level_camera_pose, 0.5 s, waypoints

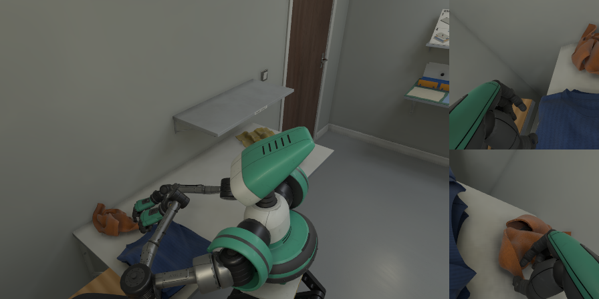R -451 1150 1174, -27 96 -8, -93 -28 -25, 9, tips 15 29 124, 15 62 126, 6 44 74, -10 40 66, -21 39 60. L -320 949 914, -17 99 -1, 99 17 4, 25, tips 14 -19 124, 15 -74 125, 6 -43 74, -10 -40 66, -21 -39 59. Base. Camera 1170, -1 53 85, 100 2 0
R387788544473596492407472475009t500500500i500500500m500500500r500500500l500500500 L420737478483599499599517504025t500500500i500500500m500500500r500500500l500500500 B500500500

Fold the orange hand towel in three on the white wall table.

R387790543472596493407471475000t500506501i502490500r500500499 L420737479483599499599517504025r500500501l500500501
